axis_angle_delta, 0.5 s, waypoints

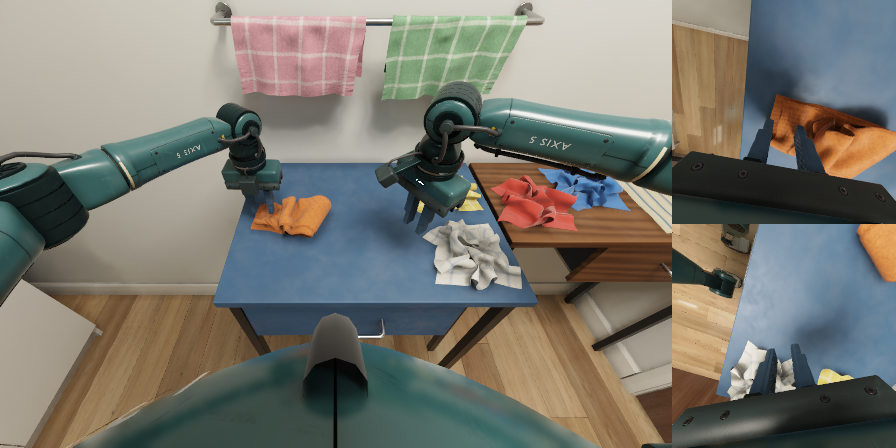R 453 -147 287, 1 1 -100, 82 57 2, 20. L 573 171 206, 0 0 -100, -3 -100 0, 29. Base. Head 0 48. Camera 108 0 666, 67 0 -74, 0 -100 0

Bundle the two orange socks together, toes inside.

right position: 0.0 0.0 0.0
left position: 0.0 -0.1 -1.3; rotation: 0.00 0.00 -1.00 0.5
base: 0.0 0.0 0.0
head: 0.0 -0.1
